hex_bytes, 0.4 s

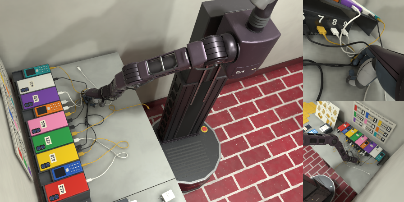R -135 1451 862, -21 96 -17, -85 -9 52, 7, tips 15 26 91, 15 53 91, 6 37 62, -8 34 55, -18 33 50. Base. Camera 1450, 11 84 53, 99 -12 0

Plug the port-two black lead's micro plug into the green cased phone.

800800800800800800FFF8038437FC80B7CA805800800800800800800800800800800800800
